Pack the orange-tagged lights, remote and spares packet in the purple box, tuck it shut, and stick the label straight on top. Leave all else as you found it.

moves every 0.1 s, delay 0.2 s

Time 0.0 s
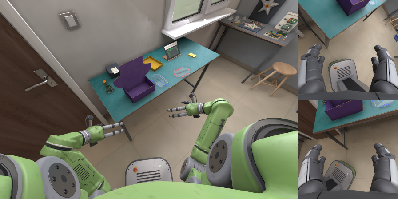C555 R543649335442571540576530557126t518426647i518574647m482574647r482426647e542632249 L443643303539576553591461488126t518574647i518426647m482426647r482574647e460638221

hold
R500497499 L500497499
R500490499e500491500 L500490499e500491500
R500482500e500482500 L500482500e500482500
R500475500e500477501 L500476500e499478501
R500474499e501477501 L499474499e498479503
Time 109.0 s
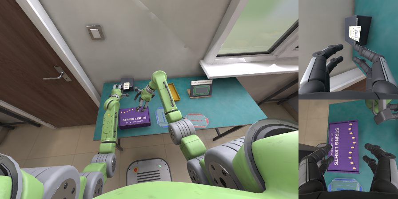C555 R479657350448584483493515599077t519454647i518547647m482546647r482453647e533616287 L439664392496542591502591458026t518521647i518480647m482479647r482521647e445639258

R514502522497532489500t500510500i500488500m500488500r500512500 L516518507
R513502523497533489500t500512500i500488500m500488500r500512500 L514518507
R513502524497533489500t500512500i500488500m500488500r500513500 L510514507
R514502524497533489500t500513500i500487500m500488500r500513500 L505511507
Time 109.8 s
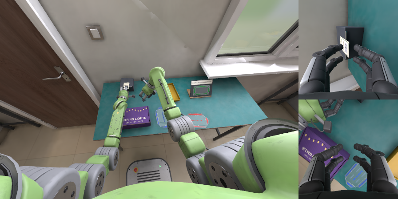C555 R491660371475596511578513561026t519480646i518521646m482521646r482479647e529611292 L447676398496542590502591458026t518521647i518480647m482479647r482521647e446638265

R510502519498526491500t500499501i500501501m500501501r500499501 L500499505
R508501514499519493500t500504499i500494498m500494498r500507498 L500499504
R505500507500510496500t500501500i500498500m500498500r500502500
Rt500503499i500496499m500497499r500504499
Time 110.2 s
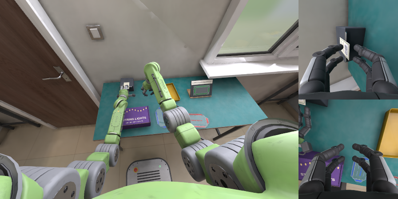C556 R497661380495599512597502523020t519482647i518518647m482518647r482482647e525606300 L447676401496542590502591458026t518521647i518480647m482479647r482521647e446637268

R500499498500500500500t500505498i500492497m500493498r500507497 L500499498
R500499498500500500500t500499500i500501500m500500501r500499500
Rt500498501r500497501
Lt500497500i500503500m500504500r500497500
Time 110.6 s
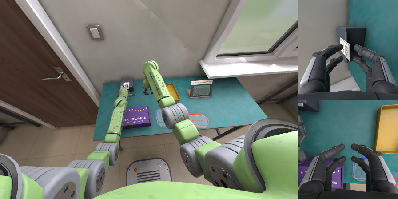C555 R498661381498599512598500518009t519487645i518512645m482513645r482489645e525605301 L447676401496542591502591458026t518521647i518480647m482479647r482521647e446637268

Ri500502501 Lt500494500i500505500m500506500r500495500
Rm500501500 Li500506500r500495500
Lt500494500i500506500m500506500r500494500
Lt500494500i500506500m500506500r500494500
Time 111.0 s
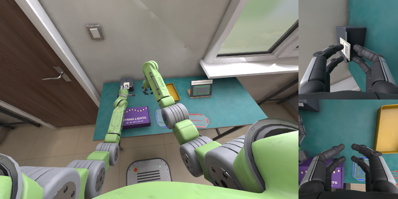C555 R498661381498599512598500517016t519484646i518516646m482515647r482484646e525605301 L447676401496542590502591458019t518517647i518483647m482483647r482518647e446637268

Lt500495500i500506500m500506500r500494500
Lt500494500i500506500m500506500r500494500
Lt500495500i500506500m500506500r500494500
Lt500494500i500506500m500506500r500494500
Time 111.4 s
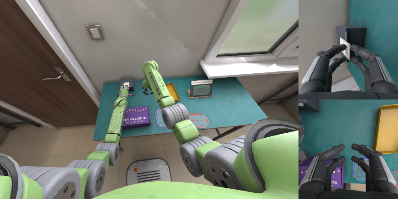C555 R498661381498599512598500518016t519484646i518516646m482516647r482484646e525605301 L447676401496542590502591458005t518511647i518489647m482489647r482512647e446637268

Lt500498499i500503499m500503499r500498499
Lt500495497i500508496m500508496r500494496
hold
Li500507497r500494497
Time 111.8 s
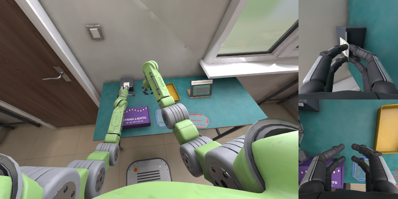C555 R498661381498599512598500518016t519484646i518516646m482516647r482484646e525605301 L447676401496542591502591458000t518507647i518492648m482492648r482508647e446637268

Li500506497m500506497
L500498500
L500495501
L500489504
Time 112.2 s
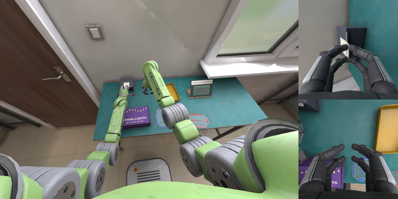C555 R498661381498599512598500518016t519484646i518516646m482516647r482484646e525605301 L447676401496542591502591458000t518507646i518493647m482493647r482507646e446637268

L500485507
L500481510
L500478511
L499474512
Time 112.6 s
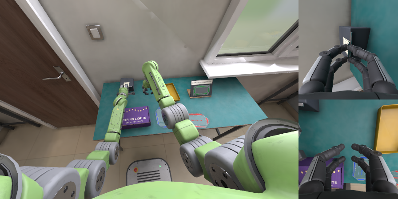C555 R498661381498599512598500518016t519484646i518516646m482516647r482484646e525605301 L447672404496543590502590457000t518506646i518493647m482493646r482506645e446636270

L500472508
L503471496
L507473483498499499500
L513482469496499499500
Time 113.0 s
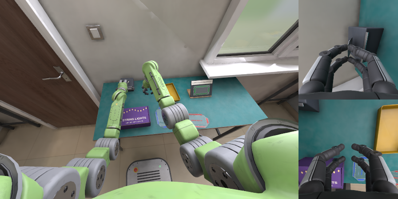C556 R498661381498599512598500518016t519484646i518516646m482516647r482484646e525605300 L447661408496542591502591458000t518506646i518493646m482493646r482506645e446634272

L519491459495498500500
L521498454495498500500
L524500454495498499500
L528502457495498499500
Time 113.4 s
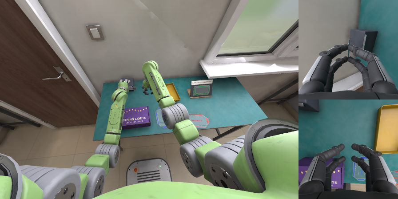C555 R498661381498599512598500518016t519484646i518516646m482516647r482484646e525605301 L453655394494548588503588452000t518506646i518493646m482493646r482506645e448637261

L531502460495498500500
L534502461496498500500
L534503463496499500500
L528503470497499500500
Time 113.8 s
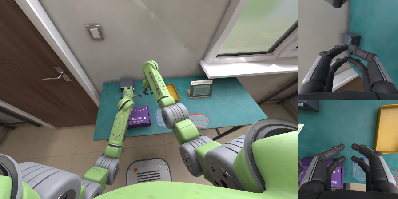C555 R498661381498599512598500518016t519484646i518516646m482516647r482484646e525605301 L464656376492554584505584446000t518506646i518493646m482493646r482506645e448639249

L519502479498499500500
L510501489
L504500496
hold
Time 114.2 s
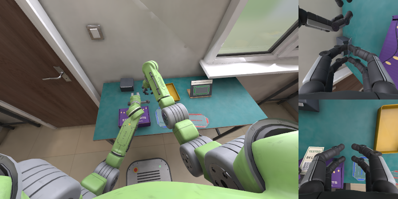C555 R498661382498599512598500518016t519484646i518516646m482516647r482484646e525605301 L474657365491557582506582444000t518506646i518493646m482493646r482506645e448639245

hold
hold
B491502500
B477506501
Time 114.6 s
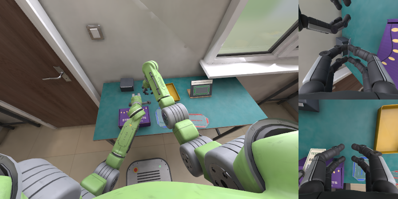C555 R498661381498599512598500518016t519484646i518516646m482516647r482484646e525605301 L475657364491557582506582443000t518506646i518493646m482493646r482506645e448639245

B462510502
B452513503
B449513502
B454512502
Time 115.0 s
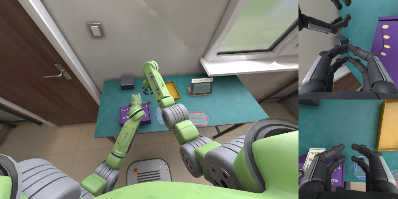C556 R498662379498599512598500518016t519484646i518516646m482516647r482484646e524605294 L474657362491557581506582443000t518506646i518493646m482493646r482506645e447638238

Lt500498499i500507497m500506497r500497499 B466509502
B482505501
hold
hold
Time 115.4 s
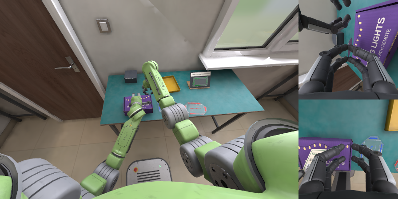C555 R498660383498599513598499518016t519484646i518516646m482516647r482484646e525605305 L475656366491556582506583444000t518506646i518493646m482494646r482506646e449639249

hold
hold
hold
hold
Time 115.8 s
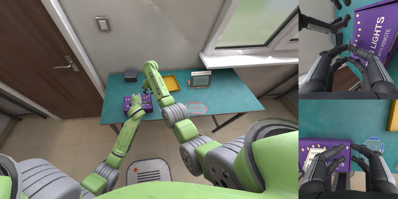C556 R498662381498599512598500518016t519484646i518516646m482516647r482484646e524605299 L475658364491558581506582443000t518506646i518494646m482494646r482507646e448639243

hold
hold
hold
R498500500 L500501500
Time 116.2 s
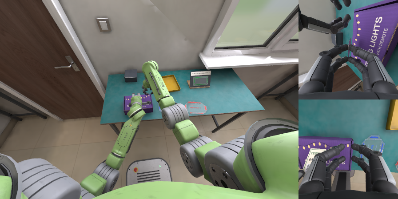C555 R498661382498599513598500518016t519484646i518516646m482516647r482484646e525605302 L475657365491557582506582443000t518506646i518494646m482494646r482507646e448639246

R487500498 L501504498
R474501496 L501510497
R463503496500500500500 L501516498
R458506497 L501518499
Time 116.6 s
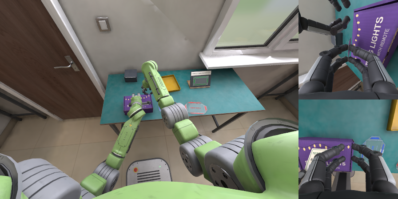C555 R494662381498599512598500517016t519484646i518516646m482516647r482484646e522604301 L475659364491557582506582443000t518506646i518494646m482494646r482507646e448639244

R464510497 L501517498
R474513497 L501514497
R482515497 L502511496
R486514497 L502508496
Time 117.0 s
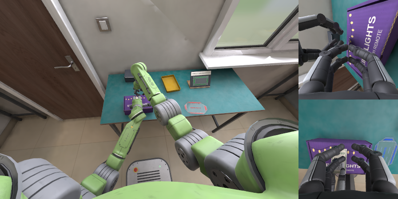C555 R479665381498599512598499517016t519484646i518516646m482516647r482484646e515601304 L476666364491557582506582443000t518506646i518494646m482494646r482507646e448640243

R493514497 L501504497
R498512498
R500509499 L500500499
R500506499
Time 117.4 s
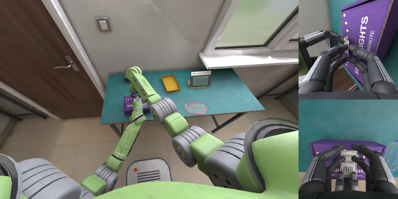C555 R474672380498599512598500517016t519484646i518516646m482516647r482484646e512602305 L476669363491557582506582443000t518506646i518494646m482494646r482507646e447640242

R501505499
R501505499
Rr500499501
Rm500501501
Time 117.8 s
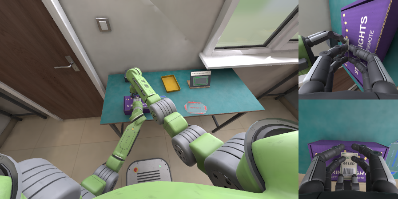C555 R473672381498599512598500518016t519484646i518516646m482516646r482485646e512602306 L476669363491557582506582443000t518507646i518494646m482494646r482507646e447640243

Li500504498m500504498r500497499
Lt500499500i500502500m500501500r500499500
L500499499t500501500i500499500m500499500r500501500
Lt500502500i500499500m500499500r500502500
Rm500501502r500498502 Lt500502500i500498500m500498500r500502500
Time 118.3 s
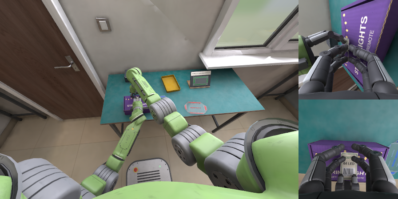C555 R473672381498599512598500518016t519484646i518516646m482516646r482485646e512602306 L476669363491557582506582443000t518507646i518493647m482493646r482507646e447640243

Lt500503500i500497500m500497500r500503500
Lt500506500i500493500m500493500r500506500
Lt500513500i500488500m500488500r500513500
Lt500515499i500488500m500488500r500516499
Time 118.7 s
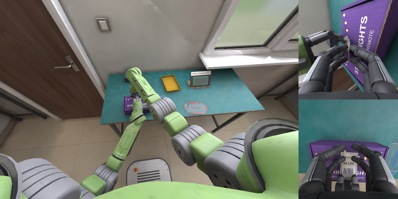C555 R473672381498599512598500518016t519484646i518516646m482515647r482485647e512602306 L475669363491557582506582443005t518511646i518490646m482490646r482511646e447640243

Rm500502501 Lt501513499r500514499
Lr500510499
Rr500497501 Li500501500m500501500r500505501
Lt500495499i500508498m500507498r500496500
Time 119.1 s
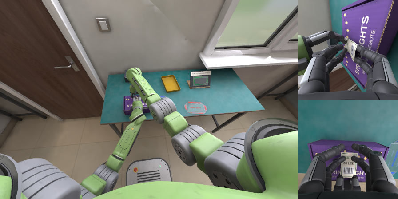C555 R473672381498599512598500518016t519484646i518516646m482516647r482485647e512602306 L475669364491557582506582444032t518527646i518479646m482479646r482523645e447640243

Lt500493499m500508498r500495500
Lt500493499
Lr500497499
Lt500498500i500502500m500502500r500496499
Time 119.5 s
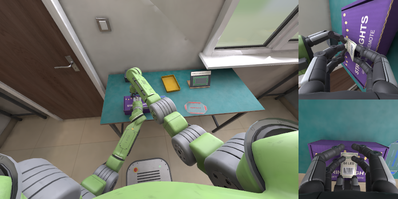C555 R473672381498599512598500518016t519484646i518516646m482515646r482485646e512602306 L475669363491557582506582443020t519522645i518486645m482485645r482519645e447640243

Rr500496501 Li500501500m500501500r500497499
Rm500503502 L501499498t500500501i500500501m500499501r500499500
Rr500496502 Li500499501
Lr500501501
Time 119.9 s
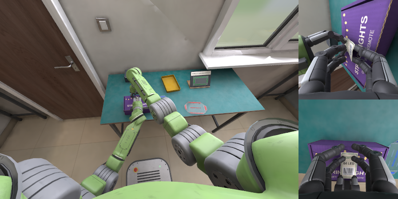C555 R473672381498599512598500518016t519484646i518516646m482515646r482484646e512602306 L475669363491557582506582443017t519520645i518487645m482487645r482517645e447640243

L500499498m500499501
hold
Rm500504502 L501499498
L500499497t500502501i500492501m500493501r500504500
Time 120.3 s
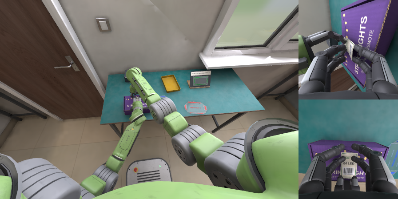C555 R473672381498599512598500518016t519484646i518516646m482515647r482484647e512602306 L476669363491557582506582443018t519520646i518486646m482485646r482519646e447640243

L500499497
L499500497499500500500r500504500
L499499496
L500499497r500501500
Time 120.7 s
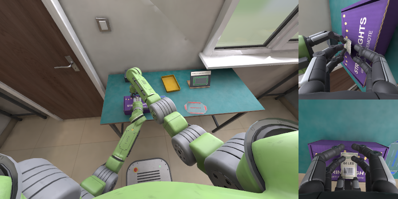C555 R473672381498599512598500517016t519484646i518516646m482515647r482484647e511602306 L476669362492557582506582443027t519522647i518479646m482479647r482522647e446640242

L501499498r500499500
Rm500505501r500495501 L501499499
L501499499
hold
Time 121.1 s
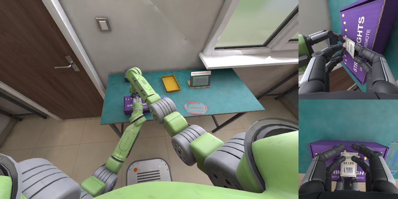C555 R473672381498599512598500517016t519484646i518516646m482515647r482485647e512602307 L476669361491558581506582443028t519522647i518478647m482478647r482522647e446640242

Rm500505502r500495502
hold
L500499499
L501498494
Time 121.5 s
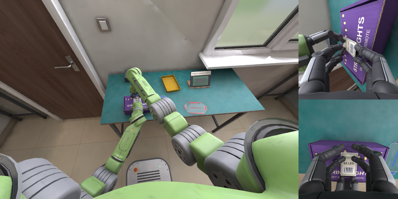C555 R473672381498599512598500517016t519484646i518516646m482516646r482484646e512602306 L476668361491558581506582443028t519522647i518478647m482478647r482522647e446640241

Rm500505503 L501495488
L501494484
Rr500494503 L498493484
R501504498 L482493490497500499500
